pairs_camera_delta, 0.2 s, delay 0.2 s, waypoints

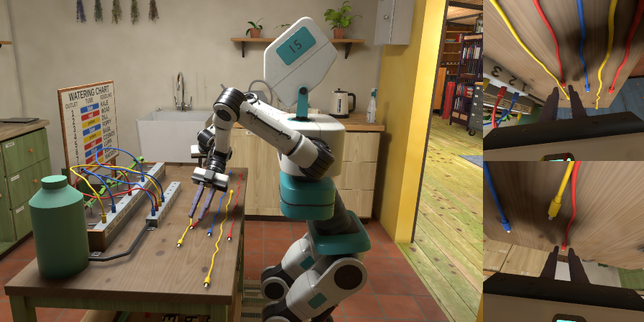R -186 25 1892, -12 49 87, -99 3 -15, 24. L -154 185 1297, -32 84 -44, 95 25 -21, 24. Base. Camera 570, 1 -96 -27

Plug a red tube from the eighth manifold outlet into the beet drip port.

R: position x=-1 y=+14 z=+9 | L: position x=-3 y=+16 z=-1 rotation rx=+0.0 ry=+1.3 rz=+0.4 | base forward=+0 left=+0 turn_left=+0.0
